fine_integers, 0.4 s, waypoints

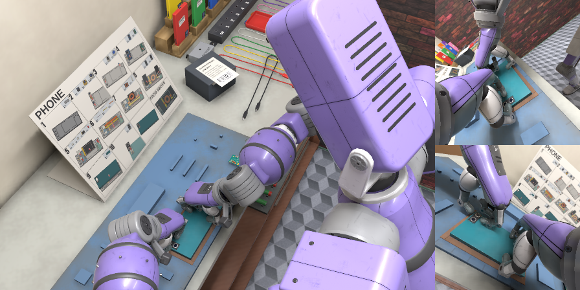R 415 -22 20, 2 1 -100, 100 0 2, 24, tips 15 20 106, 16 74 107, 6 44 74, -10 40 66. L 435 75 24, 0 4 -100, 6 100 4, 10, tips 17 -29 106, 18 -65 107, 6 -43 74, -10 -40 66. Base. Camera 91 491 1057, 29 -56 -78, -88 -47 0
41494,-2228,1991,22227,22132,270,2385,1549,1971,10628,1644,7350,10746,613,4361,7425,-958,3981,6569,43494,7529,2405,945,31388,651,1001,1712,-2907,10616,1754,-6479,10735,621,-4338,7411,-997,-4043,6590,0,0,0

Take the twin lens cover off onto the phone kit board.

41460,-2205,1315,22228,22165,143,2564,1748,1972,10728,1544,7752,10946,613,4283,7434,-958,4023,6563,43663,7513,2015,931,31389,651,981,1701,-2889,10618,1716,-6485,10732,612,-4347,7371,-997,-4014,6514,-17,4,1
